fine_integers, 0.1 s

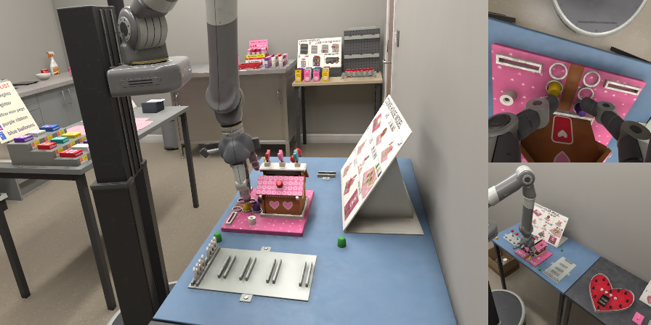R 336 -196 70, 12 5 -99, 2 100 5, 28, tips 0 -27 176, 30 122 159, 0 25 178, -30 124 157. Base. Camera 410 -1261 546, -6 94 -34, 100 4 -9
33613,-19614,6998,385,30249,754,2839,0,-2697,17598,3034,12202,15942,0,2472,17788,-3034,12440,15732,0,0,0

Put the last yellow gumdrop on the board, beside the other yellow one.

34314,-14819,8070,384,30276,749,2889,0,-2741,17588,3034,12613,15533,0,2432,17784,-3034,12368,15767,2,-1,-2
